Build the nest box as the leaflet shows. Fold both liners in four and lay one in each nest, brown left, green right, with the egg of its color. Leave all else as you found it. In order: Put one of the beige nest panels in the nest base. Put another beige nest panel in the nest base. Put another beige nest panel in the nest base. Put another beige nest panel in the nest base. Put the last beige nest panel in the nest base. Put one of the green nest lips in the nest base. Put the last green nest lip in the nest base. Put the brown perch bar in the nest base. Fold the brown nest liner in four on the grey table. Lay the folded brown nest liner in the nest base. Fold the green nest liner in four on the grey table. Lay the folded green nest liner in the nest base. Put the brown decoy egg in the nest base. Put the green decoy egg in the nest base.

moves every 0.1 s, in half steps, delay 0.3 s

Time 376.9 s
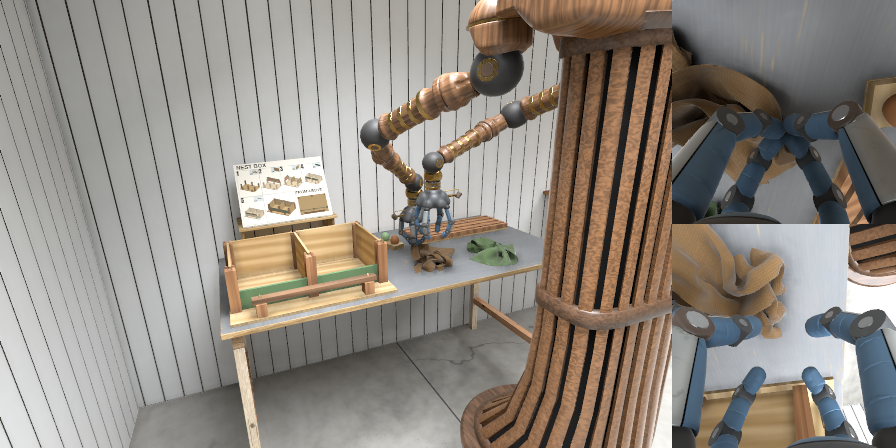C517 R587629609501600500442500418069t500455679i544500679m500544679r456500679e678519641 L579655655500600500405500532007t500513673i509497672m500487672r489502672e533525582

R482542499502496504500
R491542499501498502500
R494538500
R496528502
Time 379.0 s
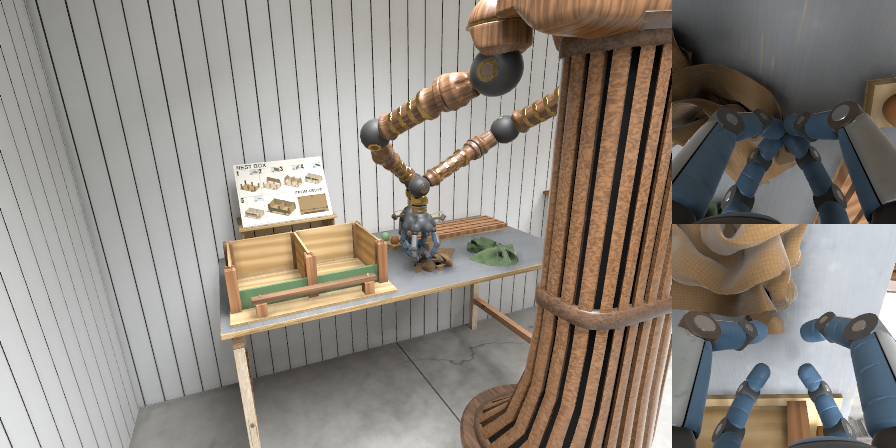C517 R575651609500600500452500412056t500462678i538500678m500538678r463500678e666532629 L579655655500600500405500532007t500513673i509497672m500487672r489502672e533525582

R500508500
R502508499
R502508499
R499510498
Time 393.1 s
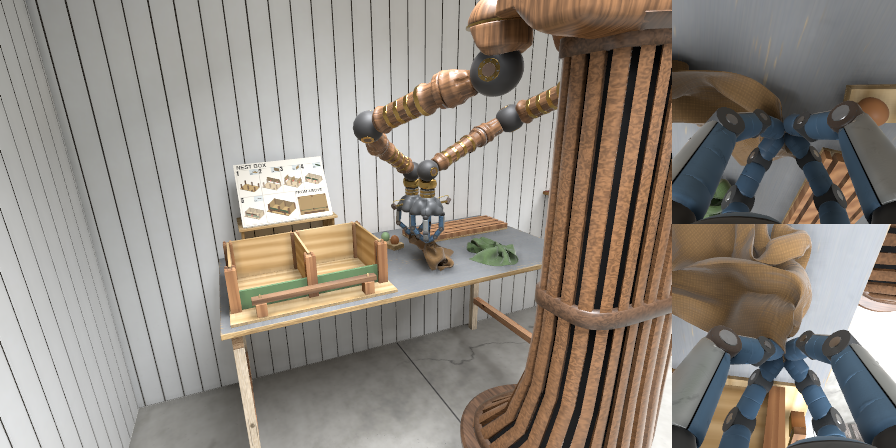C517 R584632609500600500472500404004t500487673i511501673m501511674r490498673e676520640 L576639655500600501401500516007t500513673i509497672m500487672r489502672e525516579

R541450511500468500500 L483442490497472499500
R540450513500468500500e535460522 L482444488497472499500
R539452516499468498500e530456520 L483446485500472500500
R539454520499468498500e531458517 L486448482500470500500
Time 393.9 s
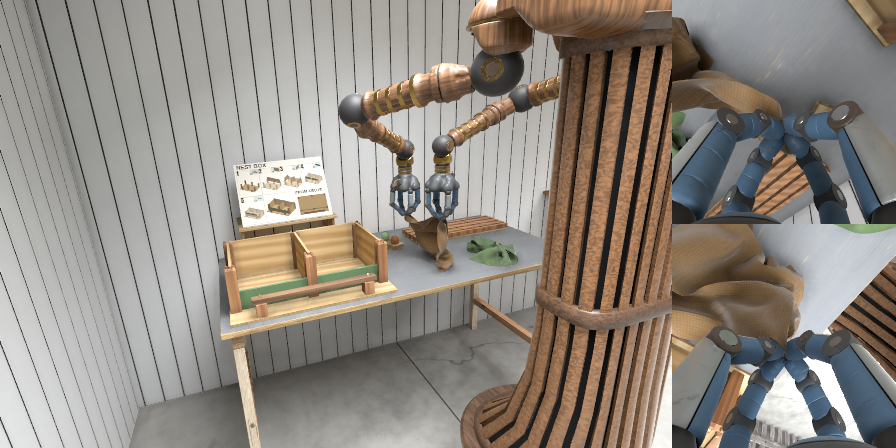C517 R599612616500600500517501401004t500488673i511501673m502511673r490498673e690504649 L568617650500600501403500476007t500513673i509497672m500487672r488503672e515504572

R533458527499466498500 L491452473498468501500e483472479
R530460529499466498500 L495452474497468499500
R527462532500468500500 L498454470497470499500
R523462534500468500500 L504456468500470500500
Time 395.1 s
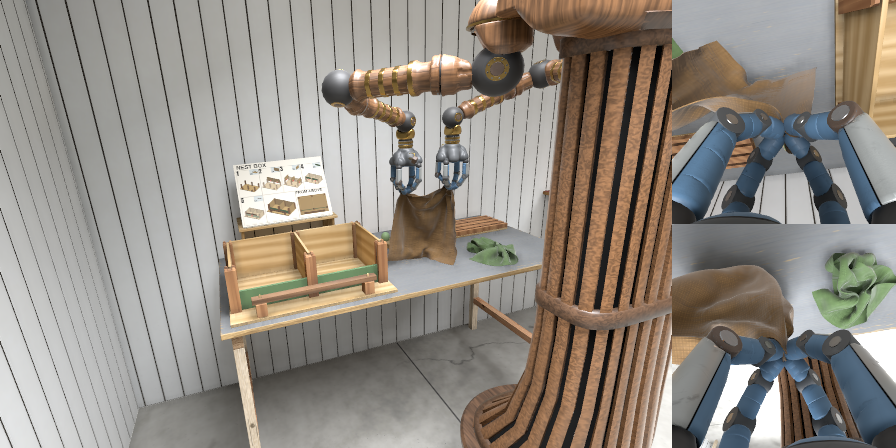C517 R615587637500600500580500440003t500488673i511501673m502511673r490498673e711482654 L566588631500600501442501419007t500513673i509497672m500487672r489503672e503487555

R507492506 L503492492500494500500
L503496497
hold
hold
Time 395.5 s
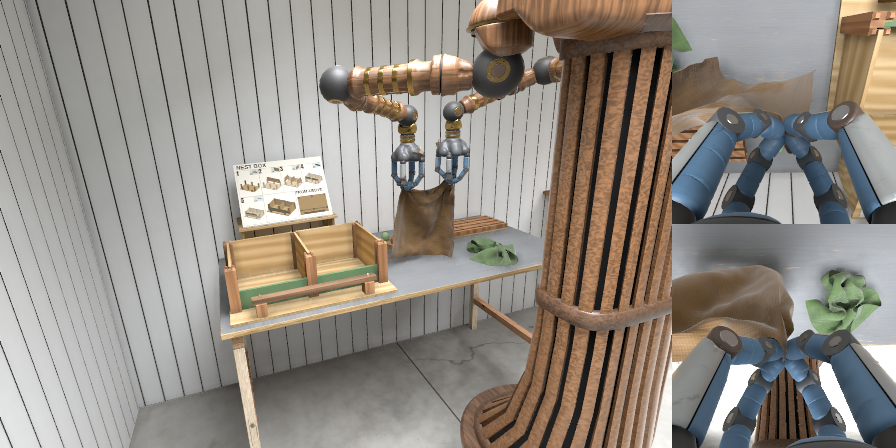C517 R616583642500600500588500452003t500488673i511500673m502511673r490498673e714479654 L567583627500600501452501412007t500513673i509497672m500487672r488503672e501484551

hold
R504498498500498500500
L506496500
hold
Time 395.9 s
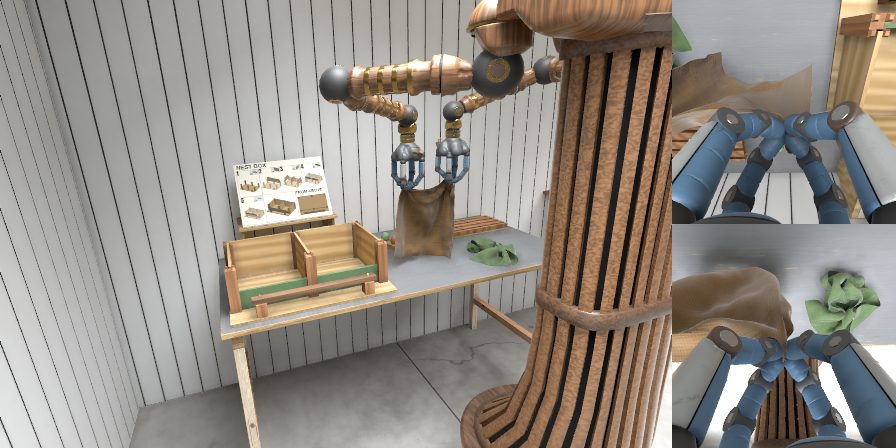C517 R616583642500600500588500452003t500488673i511500673m502511673r490498673e715479654 L567583627500600500453500412007t500513673i509497672m500487672r488503672e501484551

R502500499
hold
hold
hold
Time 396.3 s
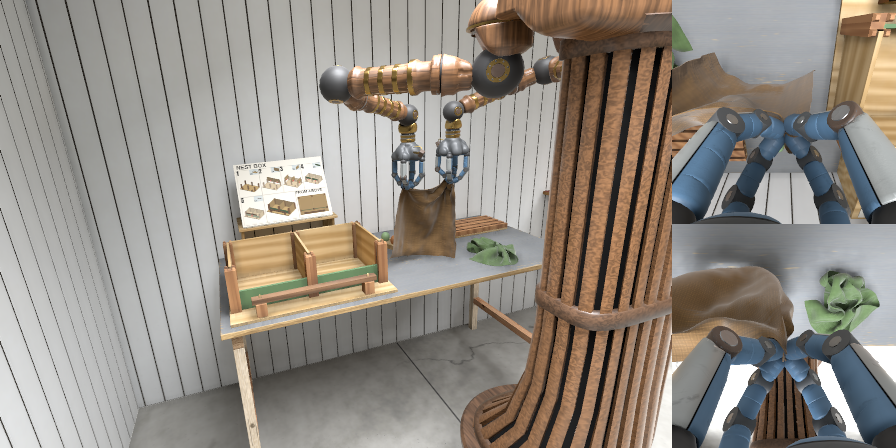C517 R616583642500600500588500453003t500488673i511500673m502511673r490498673e715479654 L568583627500600500453500412007t500513673i509497672m500487672r488503672e501484552

hold
hold
R504498498
hold
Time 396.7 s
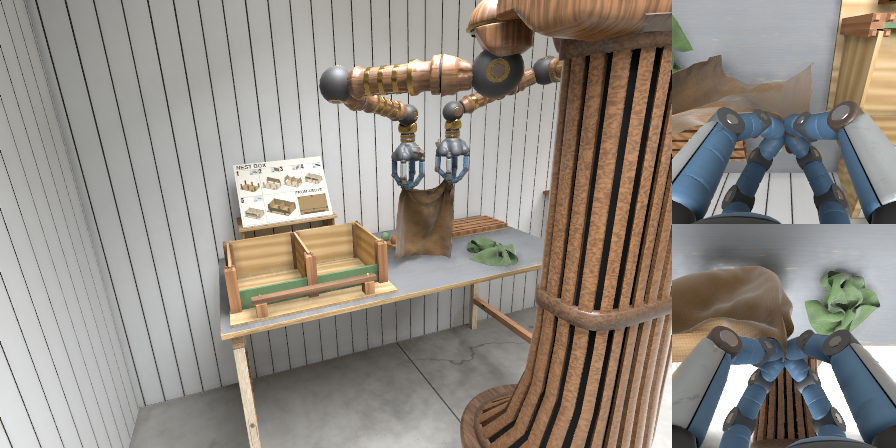C517 R616583642500600500588500453003t500488673i511500673m502511673r490498673e714479654 L568583627500600500453500412007t500513673i509497672m500487672r488503672e501484552

hold
hold
hold
hold
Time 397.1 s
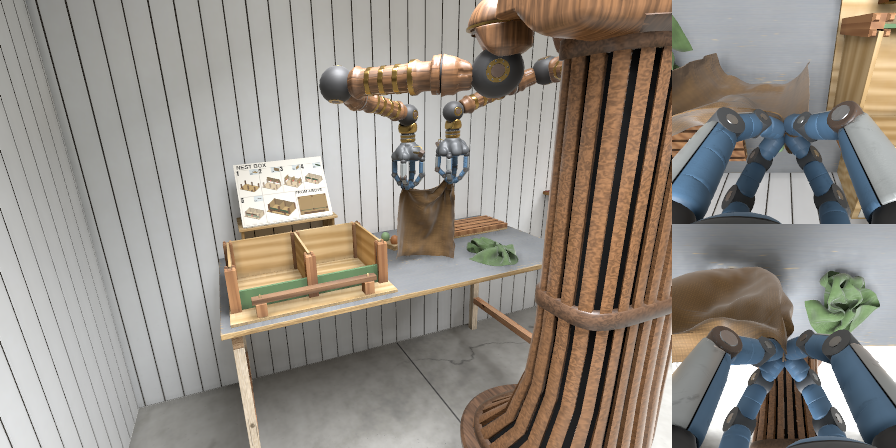C517 R616583642500600500588500453003t500488673i511500673m502511673r490498673e715479654 L568583627500600500453500412007t500513673i509497672m500487672r488503672e501484552

hold
hold
hold
hold
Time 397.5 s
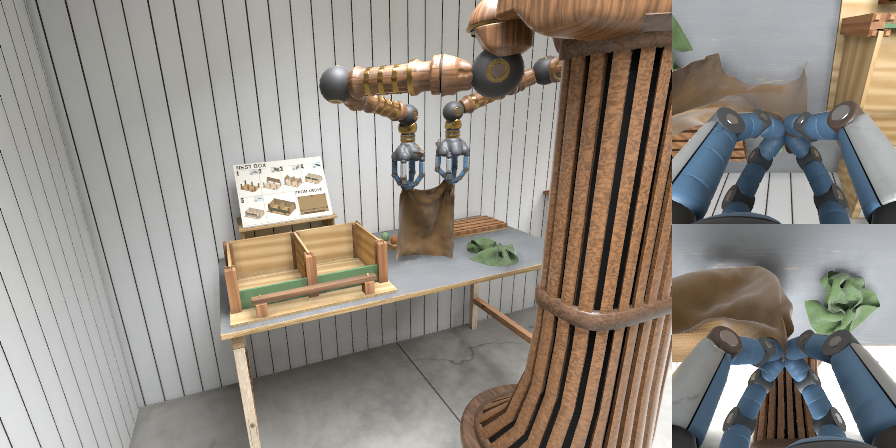C517 R616583642500600500588500453003t500488673i511500673m502511673r490498673e715479654 L568583627500600500453500412007t500513673i509497672m500487672r488503672e501484552

hold
hold
hold
hold
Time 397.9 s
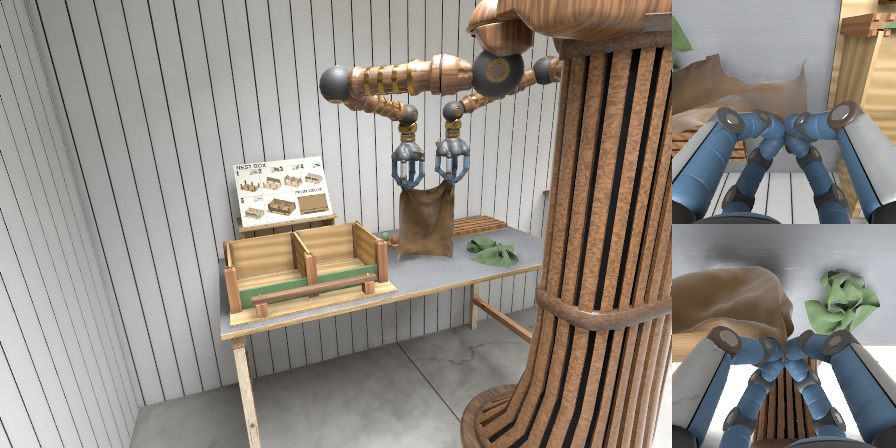C517 R616583642500600500588500453003t500488673i511500673m502511673r490498673e715479654 L568583627500600500453500412007t500513673i509497672m500487672r488503672e501484552

hold
hold
hold
hold
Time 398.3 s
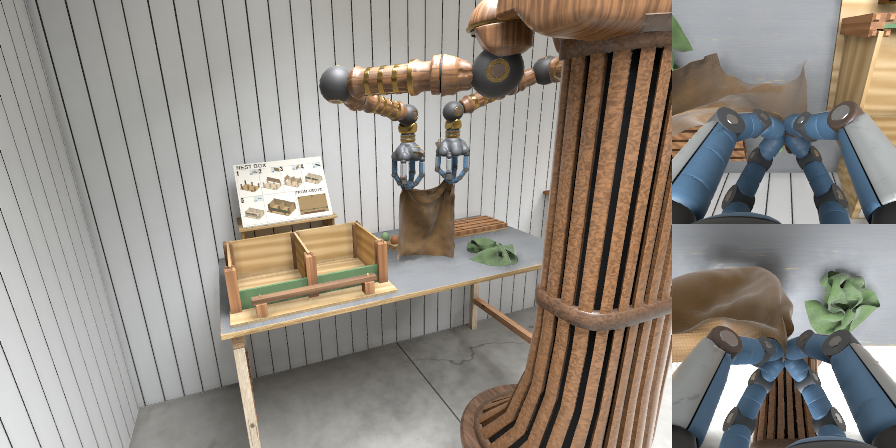C517 R616583642500600500588500453003t500488673i511500673m502511673r490498673e715479654 L568583627500600500453500412007t500513673i509497672m500487672r488503672e501484552

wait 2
R504498494 L504498494
R506498489 L504498490
R512496477 L507496475
R518494464 L510494461
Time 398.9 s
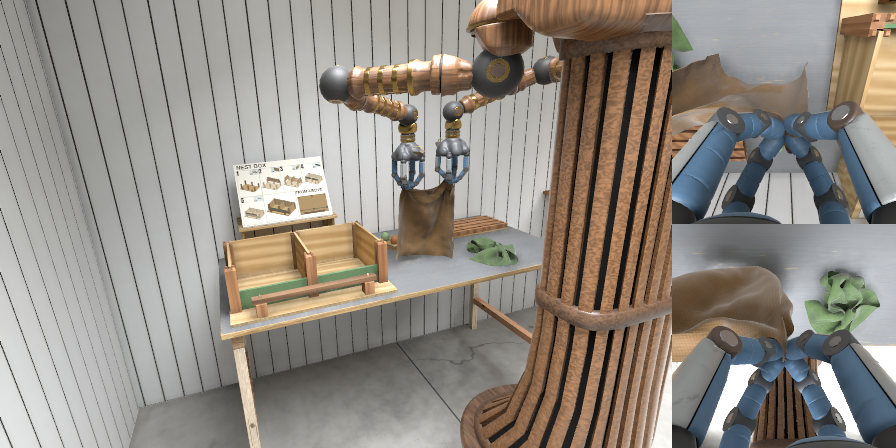C517 R616583642500600500588500453003t500488673i511500673m502511673r490498673e715479654 L568583627500600500453500412007t500513673i509497672m500487672r488503672e501484552

R520492450 L513492449
R523492442e504492500 L516492439e491492473
R526492439e504488498 L516492435e489490474
R526492439e504492498 L516492435e488494472
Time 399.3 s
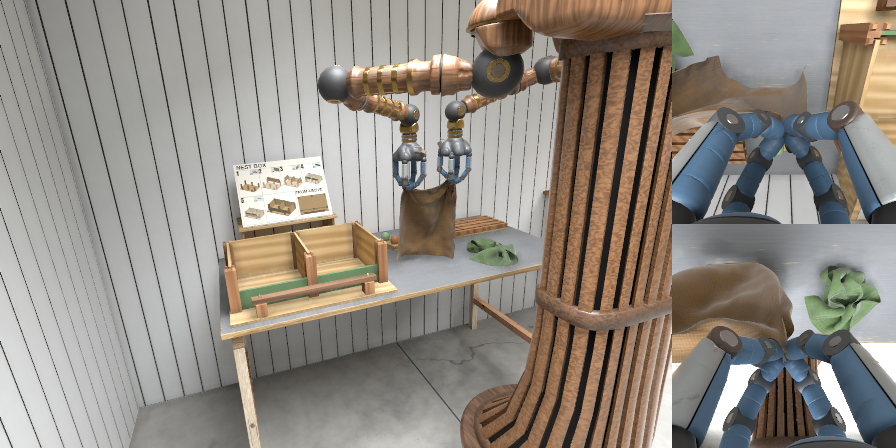C517 R618583638500600500588500453003t500488673i511500673m502511673r490498673e716478654 L568583623500600500453500412007t500513673i509497672m500487672r488503672e500484549

R524496440e502498499 L515496437e492498475
R523496442 L516496439
R522500443 L516498441
R520502446 L516502445
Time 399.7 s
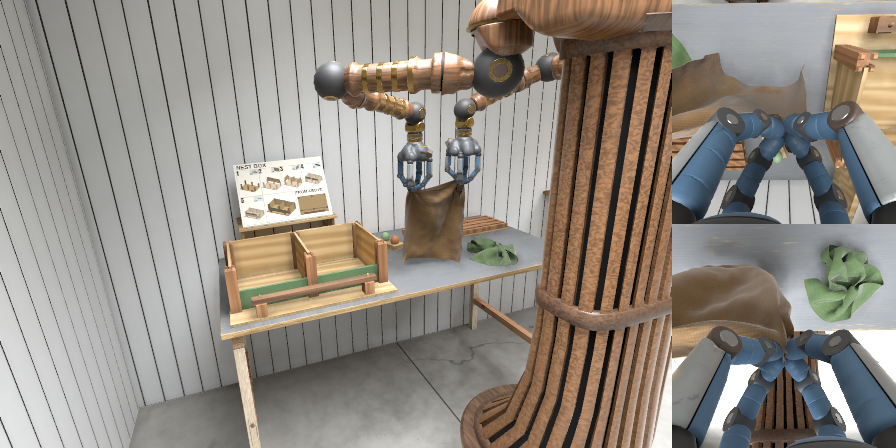C517 R623581625500600500588500453003t500488673i511500673m502511673r490498673e717476654 L571581609500600501453501412007t500513673i509497672m500487672r488503672e497482541

R521504448500500500500 L516504445
R521504448e489500500 L516504445
R519506448 L514504446
R519506448 L515504448e495498483
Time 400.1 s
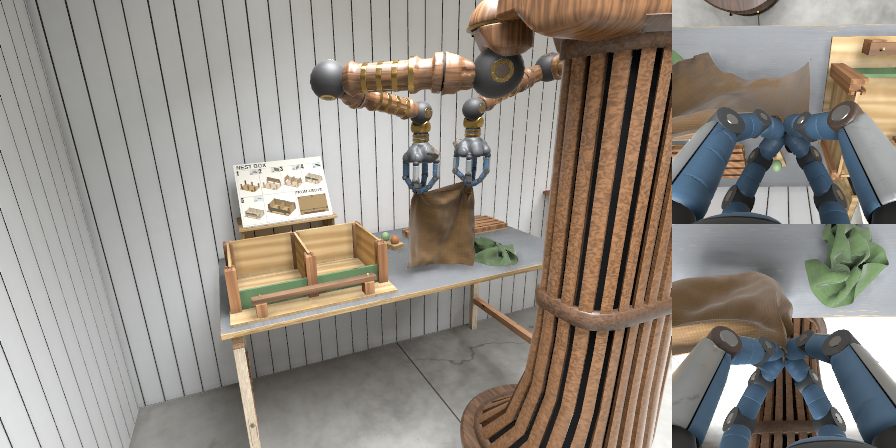C517 R627581612500600500588500453003t500488673i511500673m502511673r490498673e717476654 L574581596500600501453501412007t500513673i509497672m500487672r488503672e495482535

R518504455 L513504453
R516502465 L510502463498500501500
R510502478 L508502477
R507500491 L504500490
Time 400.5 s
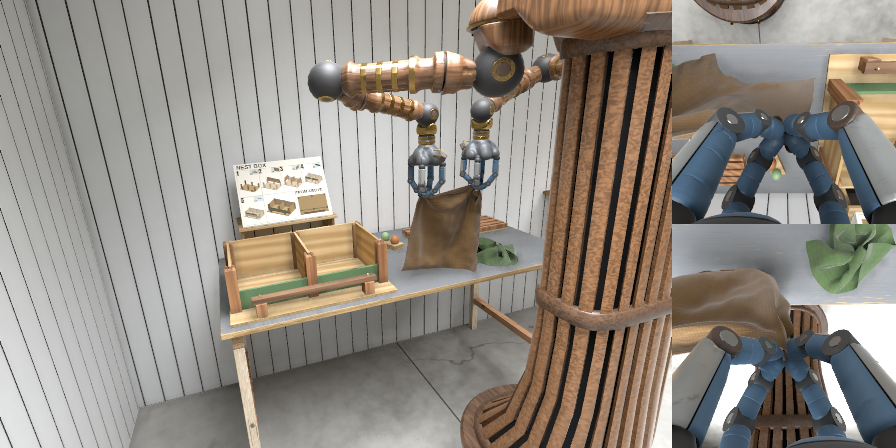C517 R631583601500600500588500453003t500488673i511500673m502511673r490498673e713477654 L577582585500600501453501412007t500513673i509497672m500487672r488503672e494482530

L502500495
hold
hold
hold
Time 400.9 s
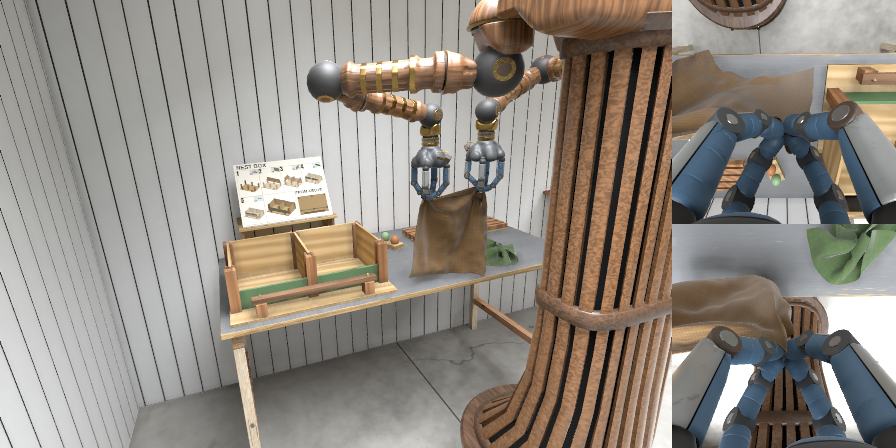C517 R632583596500600500588500453003t500488673i511500673m502511673r490498673e712478654 L578583580500600500453500412006t500513673i509497672m500487672r488503672e494483528

hold
hold
hold
hold
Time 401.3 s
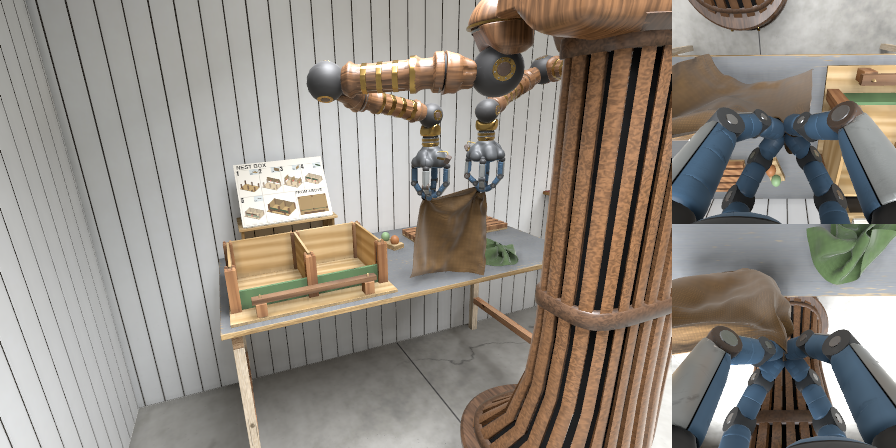C517 R632583596500600500588500453003t500488673i511500673m502511673r490498673e712478654 L579583579500600500453500412006t500513673i509497672m500487672r488503672e494483527

hold
hold
hold
hold
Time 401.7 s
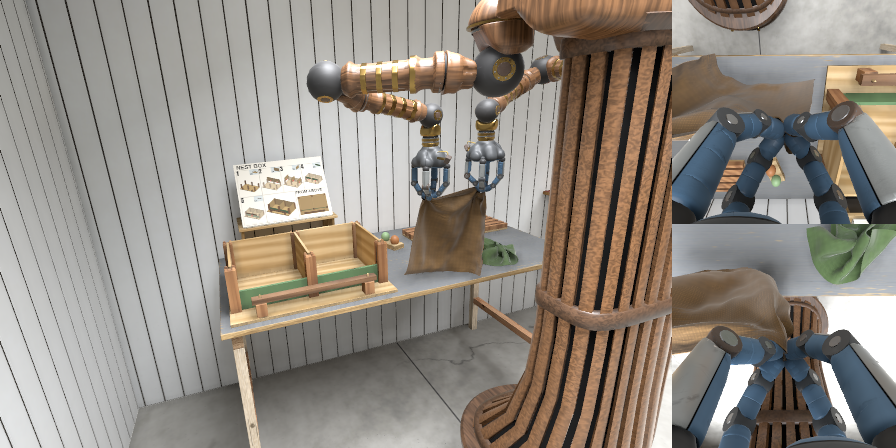C517 R632583596500600500588500453003t500488673i511500673m502511673r490498673e712478654 L578583579500600500453500412006t500513673i509497672m500487672r488503672e494483527

hold
hold
R504500500
R503502501 L500500500
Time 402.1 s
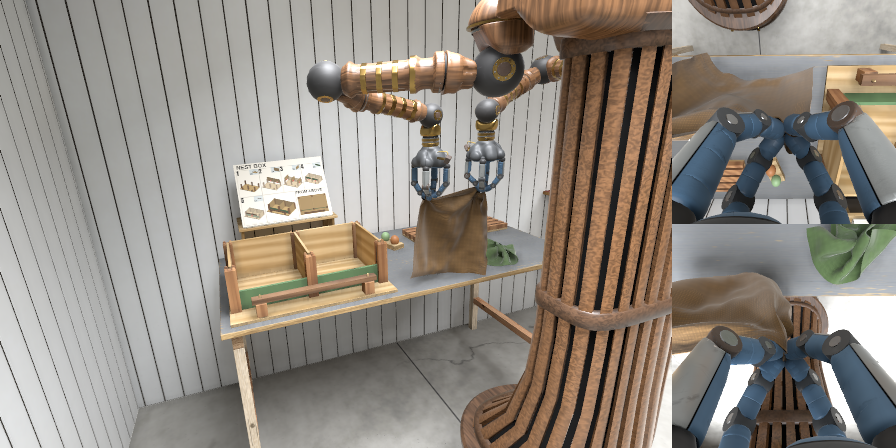C517 R632583596500600500588500453003t500488673i511500673m502511673r490498673e712478654 L578583579500600500453500412006t500513673i509497672m500487672r488503672e494483527

R501508502 L501506502
R498514505 L500514504
R496516510 L498518505
R493516518 L499520507
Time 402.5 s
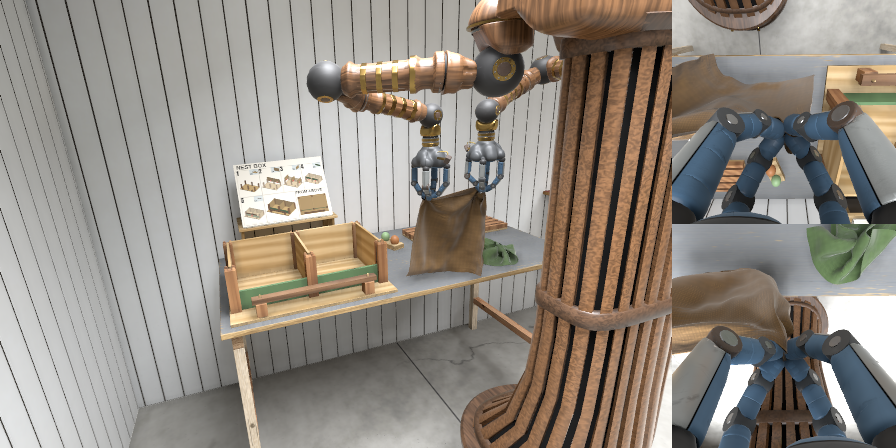C517 R632583596500600500588500453003t500488673i511500673m502511673r490498673e712478654 L578583579500600500453500412006t500513673i509497672m500487672r488503672e494483527

R490514528 L497520512
R489512535 L493518520
R486510539 L489516526
R486510539e504502500 L487514531
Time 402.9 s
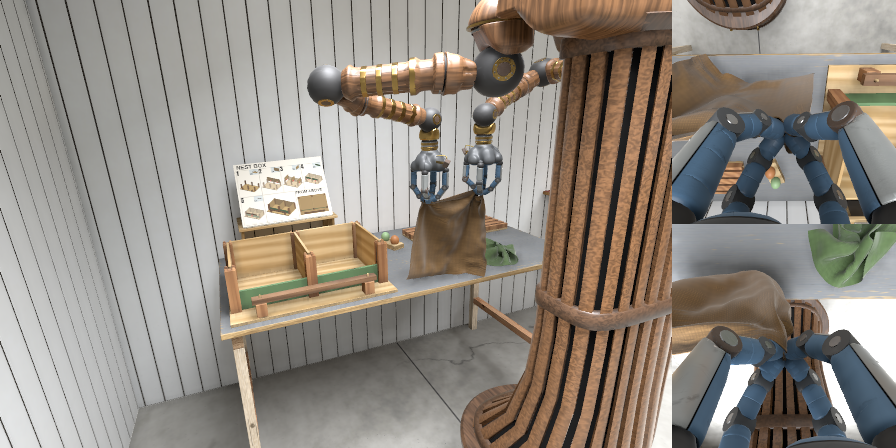C517 R631587598500600500588500453003t500488673i511500673m502511673r490498673e711481654 L578587581500600500453500412006t500513673i509497672m500487672r488503672e494486528

R487508540e502498499 L486512534e505502517
R485508541 L485512537
R486506543 L485512537
R487510540 L486512534
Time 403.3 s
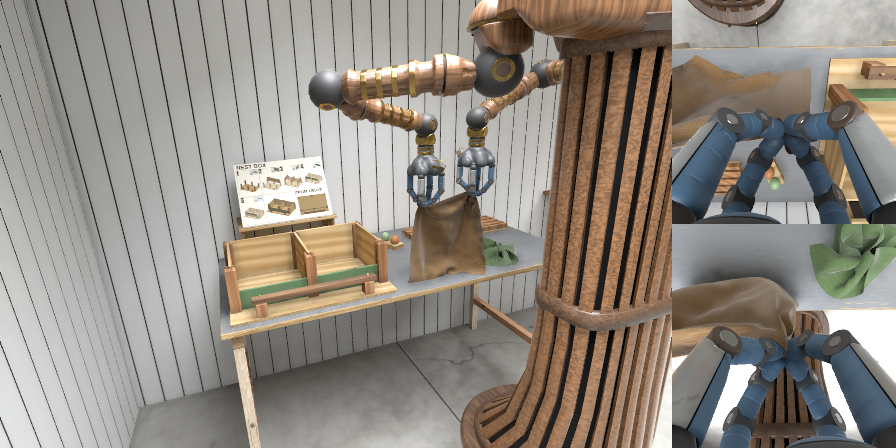C517 R627590607500600500588500453003t500488673i511500673m502511673r490498673e712482654 L575592587500600499453500412006t500513673i509497672m500487672r488503672e494489531

R487510540 L486512534
R486512539500502500500 L486514534
R487516536500504500500 L486516534
R486522534503504501500e492514501 L485518532
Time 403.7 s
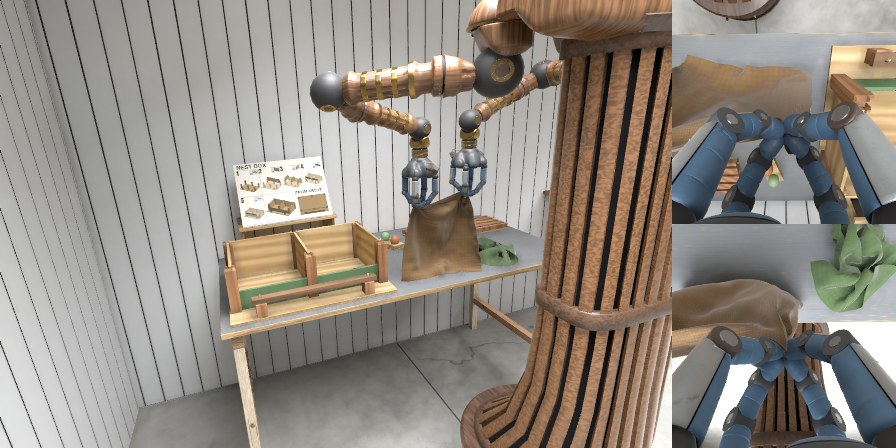C517 R623592615500600500588500453003t500488673i511500673m502511673r490498673e712483654 L572594595500600499453500412006t500513673i509497672m500487672r488503672e495490534

R485526532503504501500e490514496 L485520530
R485526530501506502500e488520498 L486524528
R485526530501506502500e488524498 L485526526
R486528530501506502500e488522498 L485526526
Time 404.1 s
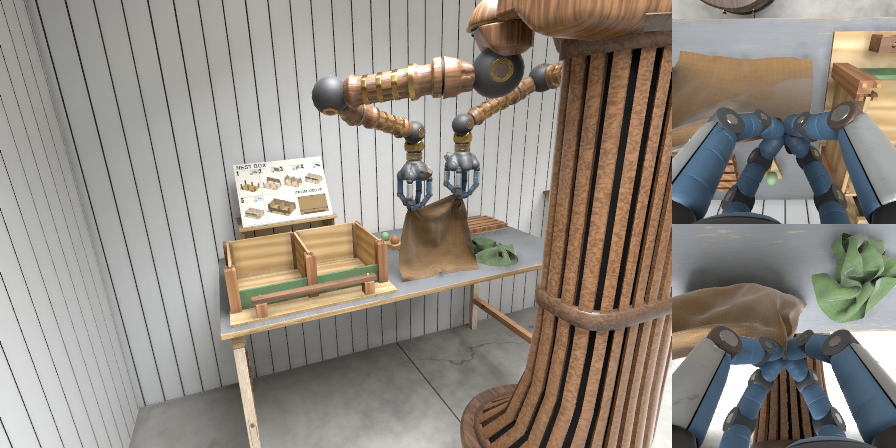C517 R620596622501600500587499452003t500488673i511500673m502511673r490498673e711486654 L568598602500600499453500412006t500513673i509497672m500487672r488503672e496492537

R486528530 L485526526
R485526532503506501500 L485526526e507514517
R485526530503506501500 L485526526e507514517
R486528530501506502500 L485526526e506516515
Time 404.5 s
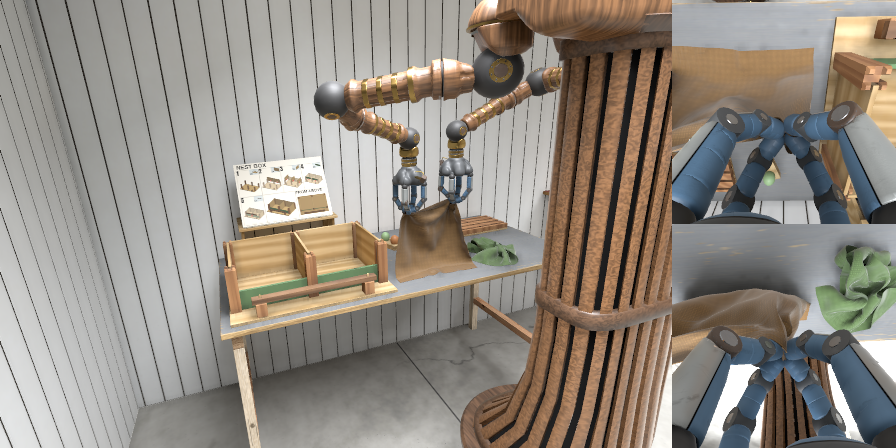C517 R616602629500600500585500448003t500488673i511500673m502511673r490498673e708490654 L565604608500600499453500412006t500513673i509497672m500487672r488503672e497496539

R486528530501506502500 L485528526e507516517
R485526532500506500500 L485528526
R485526532 L485526526
R486526530503504501500 L486524523
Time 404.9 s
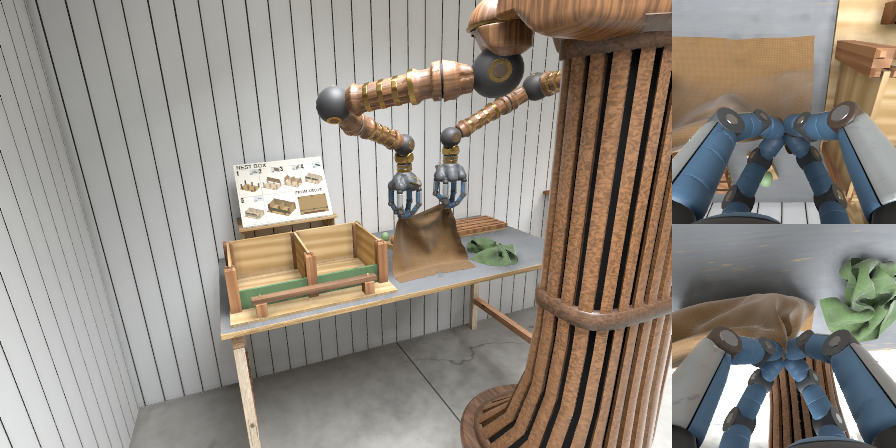C517 R612608635500600500584500445003t500488673i511500673m502511673r490498673e705494653 L561611615500600499453500412006t500513673i509497672m500487672r488503672e498499542

R494516516503504501500 L492514512
L497504503
hold
hold
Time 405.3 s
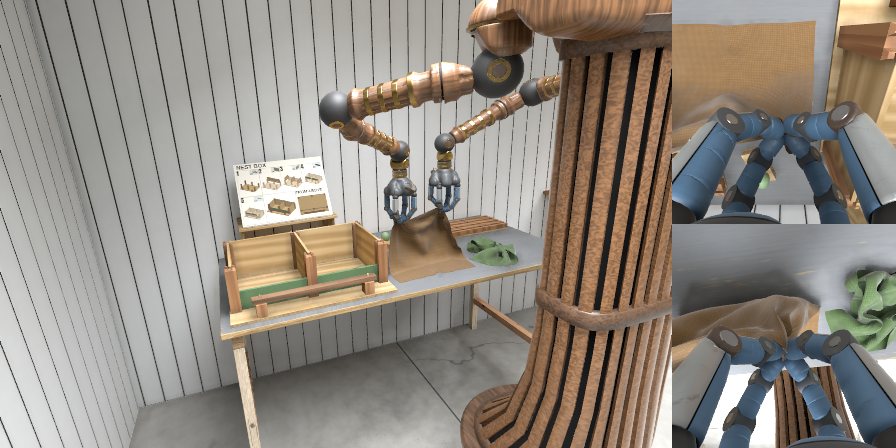C517 R608615642501600500582499442003t500488673i511500673m502511673r490498673e701500652 L558618621500600499453500412006t500513673i509497672m500487672r488503672e500503546

hold
R498512516501502502500 L495510509
R490526528500504500500 L487522521
R488532529500506500500 L485530526
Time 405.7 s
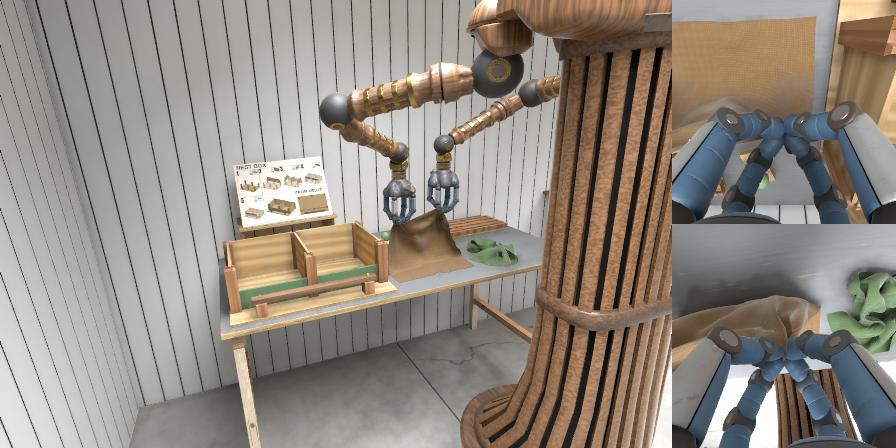C517 R608615642500600500581500442003t500488673i511500673m502511673r490498673e701500652 L557618621500600500453500412006t500513673i509497672m500487672r488503672e500503546

R488532527e482522493 L486532523
R489534526501504502500e477520492 L488530523
R491534525501506502500e479528491 L489530520
R490532524503506501500 L489530520
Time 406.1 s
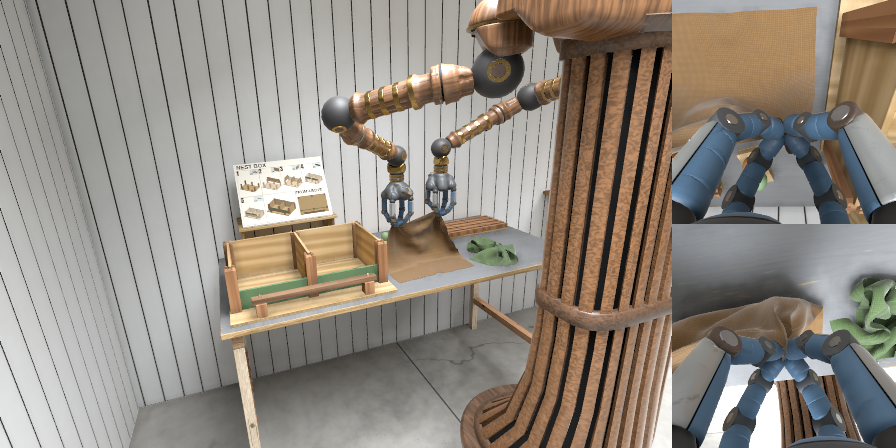C517 R605620646500600500580499440003t500488673i511500673m502511673r490498673e699504651 L555622625500600500453500412006t500513673i509497672m500487672r488503672e502506548

R489532524503506501500 L488530523
R489532526 L486532523e516520522
R489534526501504502500 L487534521e516518522
R489532526501506502500 L487530521
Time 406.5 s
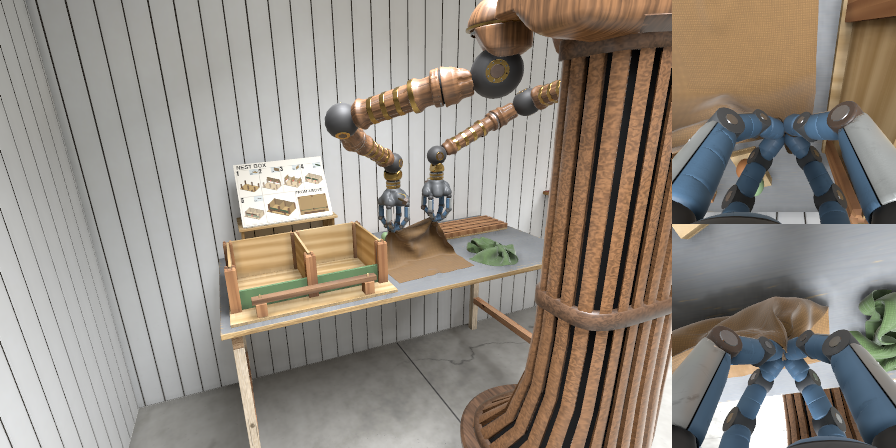C517 R602628651500600500578500438003t500488673i511500673m502511673r490498673e695509649 L552629630500600499453500412006t500513673i509497672m500487672r488503672e504511551

R489532526 L488530523
R489532526502504499500 L488530523
R490534524502506499500 L487532521
R489532526 L485530521
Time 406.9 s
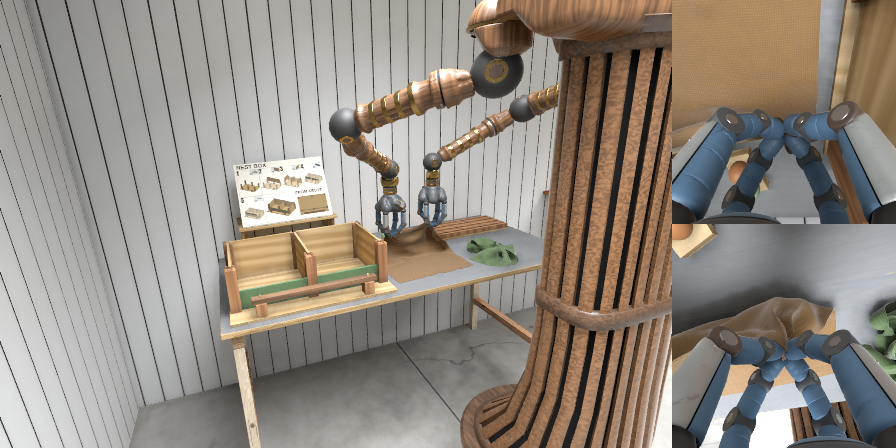C517 R599636657500600500576500435003t500488673i511501673m502511673r490498673e691515647 L549637635500600499453500412006t500513673i509497672m500487672r488503672e507515554

R489532526501504502500 L488530523
R492530527e469526478 L488530523
R491530525503504501500e464524476 L489528520
R491526525 L488526518
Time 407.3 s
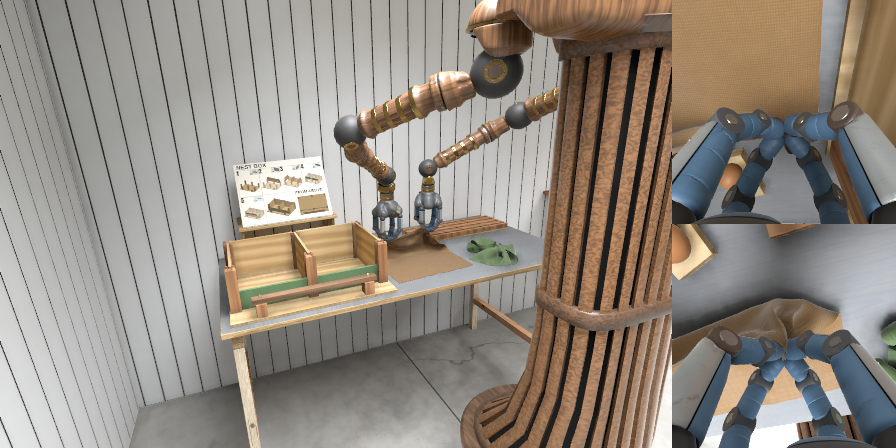C517 R596643662501600499574499433003t500488673i511501673m502511673r490498673e685521643 L546644640500600499453500412006t500513673i509497672m500487672r488503672e510521558

R491526521 L488524518
R492524523 L489524520
R492524523 L489524520
R493524525 L491522519e525516524
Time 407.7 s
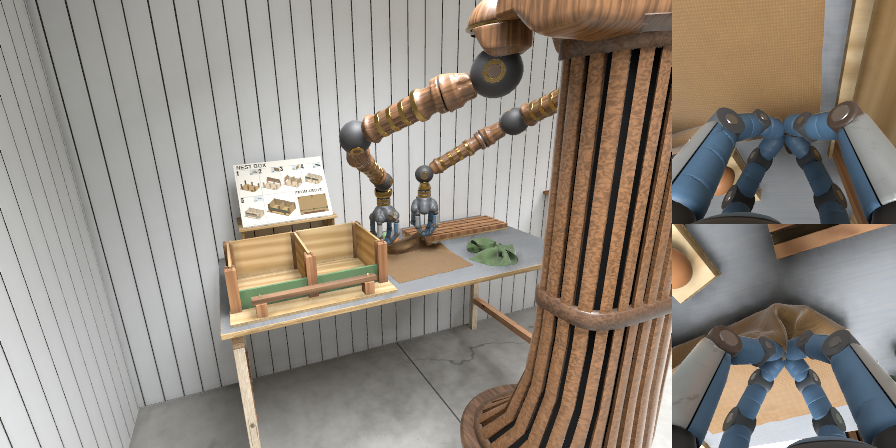C517 R593650667501600500573499432003t500488673i511501673m502511673r490498673e679526639 L544651645501600499453500412006t500513673i509497672m500487672r488503672e514525561

R493522525 L491522519
R494522522 L488522518
R492522523 L490522517
R493520518 L491518515
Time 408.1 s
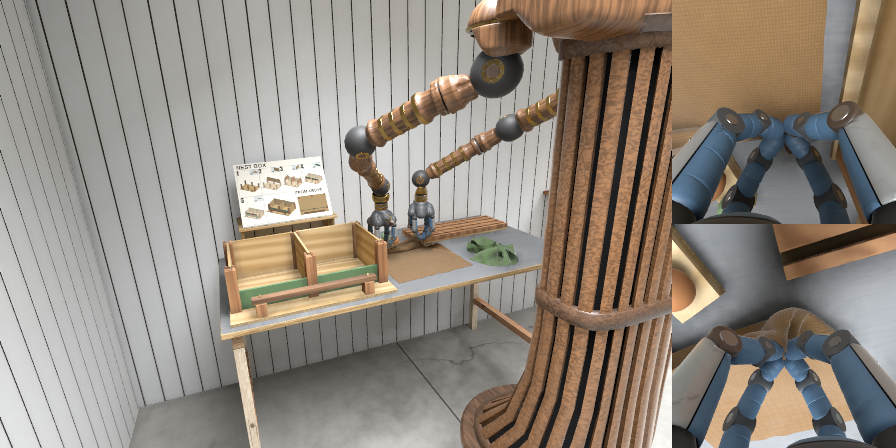C517 R590656672501600500573499432003t500488673i511501673m502511673r490498673e672532633 L542657650501600499453500412006t500513673i509497672m500487672r488503672e519529565

R497514514 L494514511
R503506507 L494506507
R507500501 L499502503
hold
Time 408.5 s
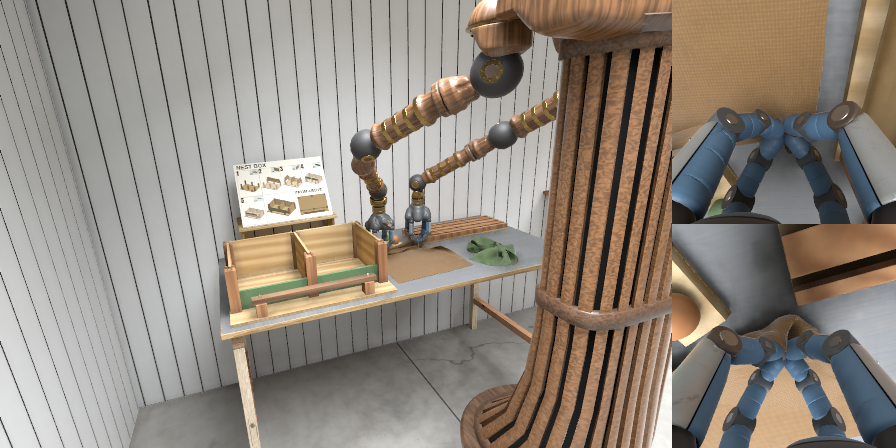C517 R588662677501600499573499432003t500488673i511501673m502511673r490498673e660538623 L539662654501600499453500412006t500513673i509497672m500487672r488503672e523533568

R509494496501500502500
L500496500
R509494496
Ri470499476m498470476
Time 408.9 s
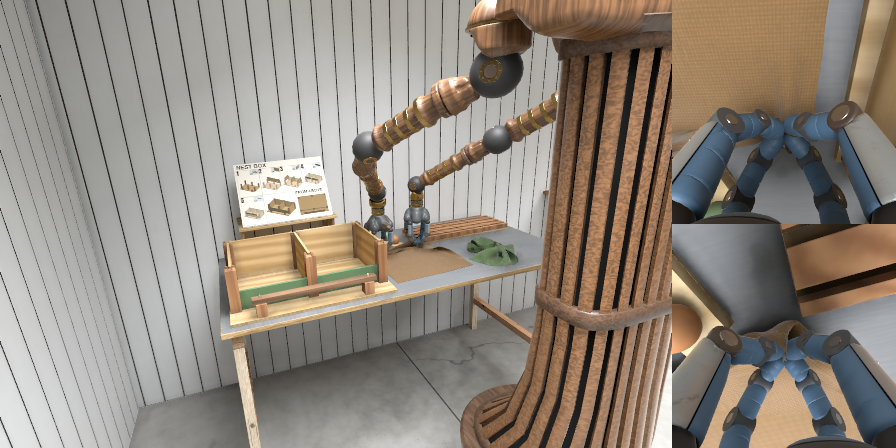C517 R587664678501600500573500432003t500488673i511501673m502511673r490498673e654540616 L539664655500600500453500412006t500513673i509497672m500487672r488503672e525534569

Rt500509494i481499486m498481486r518502486
Rt500491502i504499499m498504499r495502499
Rt500479505i521499505m498522505r477502505
Rt500478506i525499506m497525506r474503506
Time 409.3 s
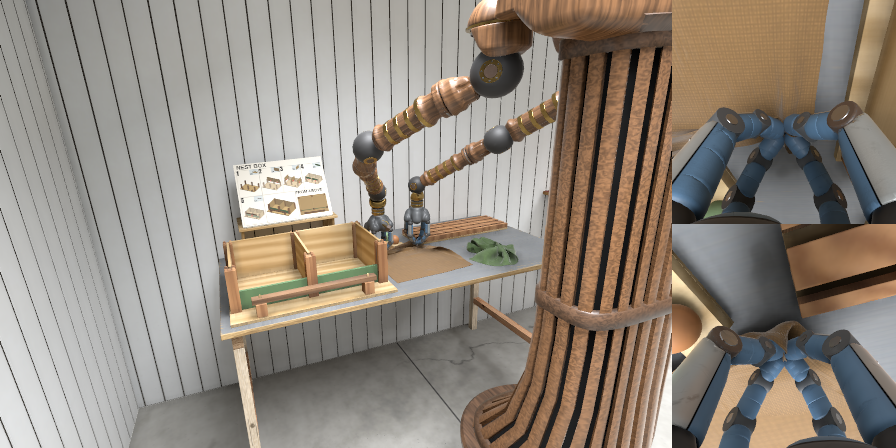C517 R587664678500600500573500432003t500488673i511501673m502511673r490498673e655540617 L539664655500600500453500412006t500513673i509497672m500487672r488503672e525534569

Rt500484504i520500506m499521506r479501506
Rt500495501i508500502m500508502r492500502
hold
Rt500502500m500499500
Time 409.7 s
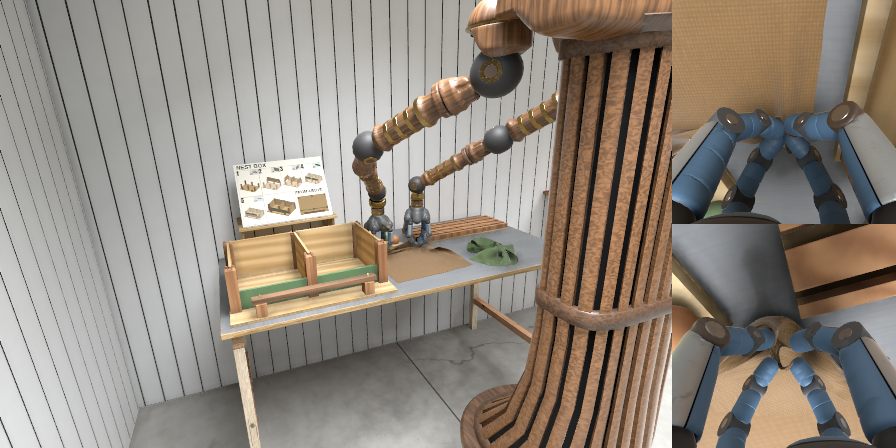C517 R587664679500600500573500432038t500469678i527500677m500527677r473500677e655540617 L538664655500600500453500412006t500513673i509497672m500487672r488503672e525534569

Rt500501500
Rr501500500
hold
hold
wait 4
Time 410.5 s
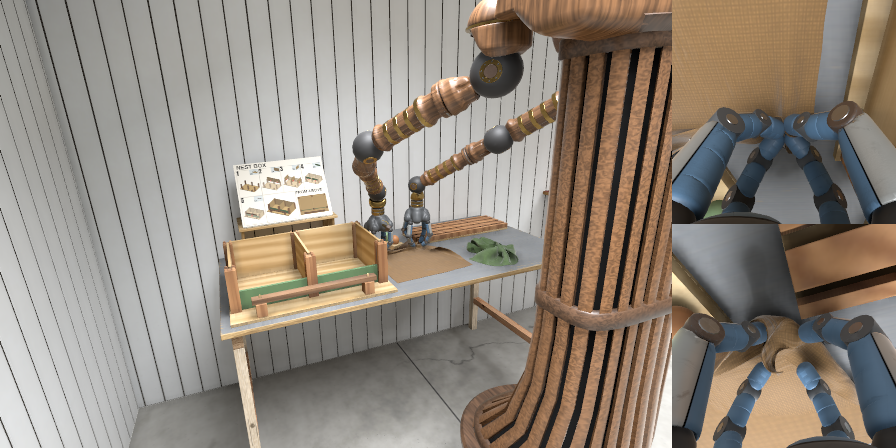C517 R587664679500600500573500432050t500465679i535500679m500535679r465500679e655540617 L538663655500600500453500412006t500513673i509497672m500487672r488503672e525534569

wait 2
Rt500498500i502500500m500503500r497500500
R510490493
R512486493t500498500m500502500
R518482492
R525480492500502500500e552494541
R526476494500504500500t500498500i503500500m500503500r498500500e551496533
R526472494500508500500t500495500i506500500m500505500r495500500e543490530
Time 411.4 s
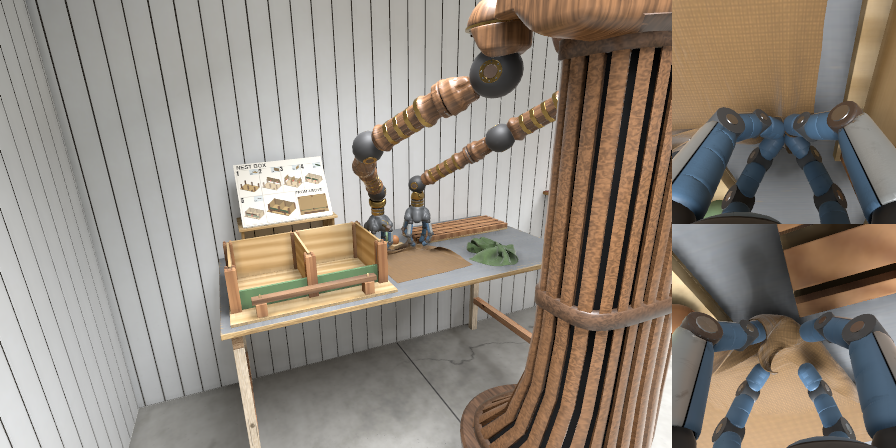C517 R588663678500600500573500432054t500463679i537500679m500537679r463500679e658539620 L538663655500600500453500412006t500513673i509497672m500487672r488503672e525534569

R527470493500514500500i505500500e538484529
R530470494498520501500e540484527
R533468495498524501500t500498500i502500500m500502500r498500500e539484525
R531468496498528501500t500496500i504500500m500504500r496500500
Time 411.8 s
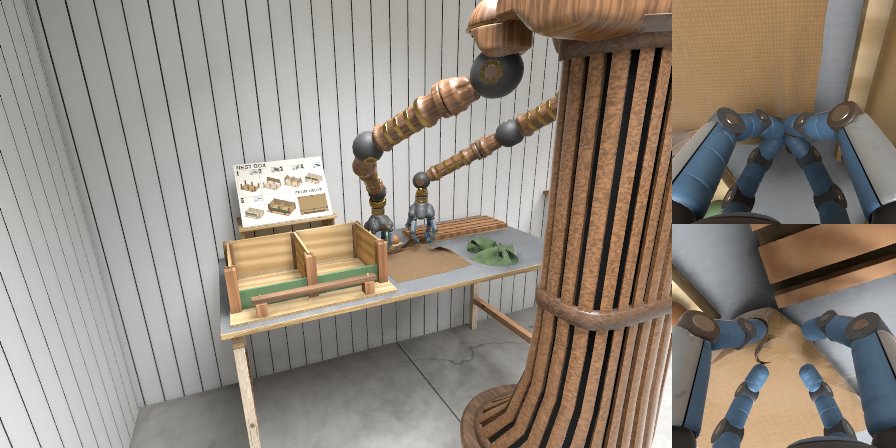C517 R593658678500600501570501428061t500459679i540500679m500540679r460500679e672536631 L538663655500600500453500412006t500513673i509497672m500487672r488503672e525534569

R526472495498530501500
R523478497499532498500t500498500
R516484496499532498500
R511488495498532501500
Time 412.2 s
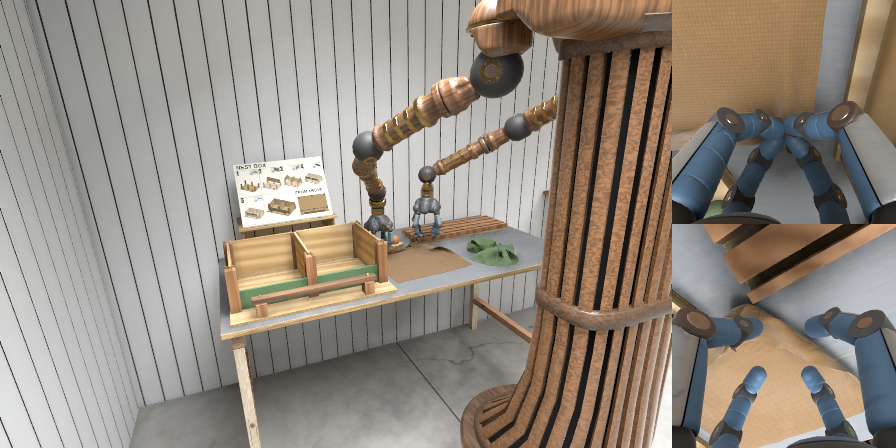C517 R599652677499600501554501416069t500455679i544500679m500544679r456500679e683532638 L538663655500600500453500412006t500513673i509497672m500487672r488503672e525534569

R511488495498534501500
R512488497500534500500e503496503
R511490495500534500500e501494502
R511490495500534500500
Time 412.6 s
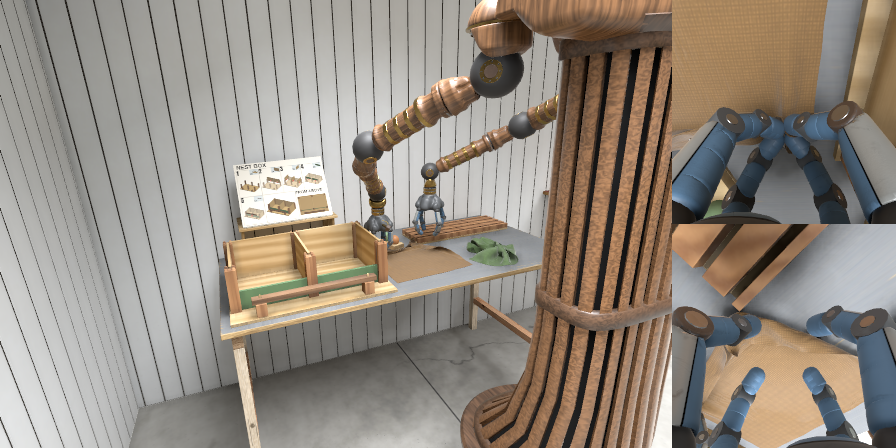C517 R602648676500600500532500405071t500454679i546500679m500546679r454500679e689530641 L538663655500600500453500412006t500513673i509497672m500487672r488503672e525534569

R511488495500534500500
R512488497500534500500
R512490497500534500500
R509490496500534500500
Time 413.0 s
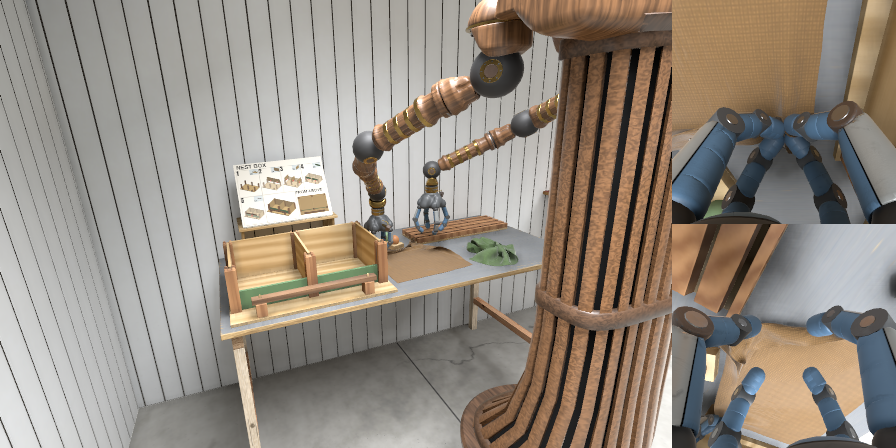C517 R603647676500600500506500400071t500454679i546500679m500546679r454500679e692529642 L538663655500600500453500412006t500513673i509497672m500487672r488503672e525534569

R509490496500534500500
R511490495500534500500e501498502
R512490497500532500500e501496502
R510490498500528500500
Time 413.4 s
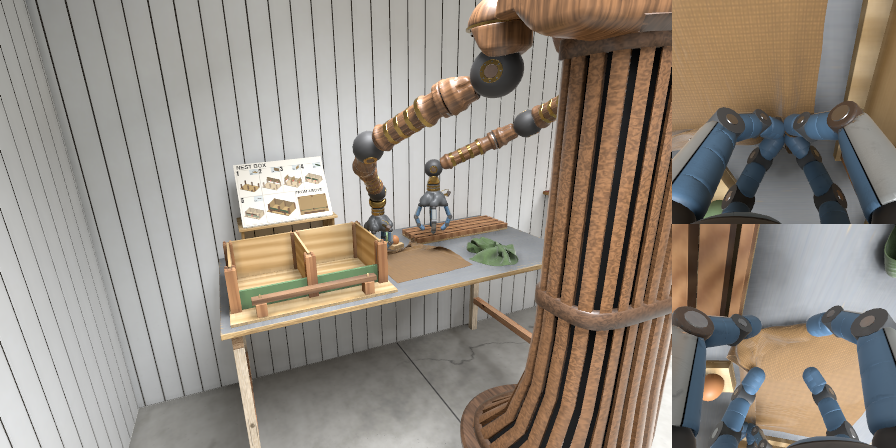C517 R605645675500600501479501402071t500454679i546500679m500546679r454500679e695529643 L538663655500600500453500412006t500513673i509497672m500487672r488503672e525534569

R507492495498524501500
R505494496500514500500
R506496498500506500500
hold
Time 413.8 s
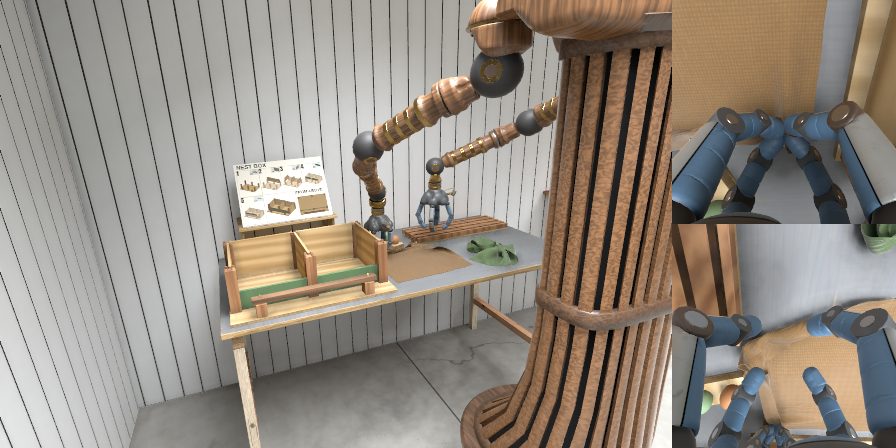C517 R607643675500600501457500410071t500454679i546500679m500546679r454500679e697528644 L538663655500600500453500412006t500513673i509497672m500487672r488503672e525534569

hold
R502498499
hold
Lt500482488m500529479r528497479
Lt500491493i485503488m500518487r517497487
Lt500508502i507503501m500496500r495497500
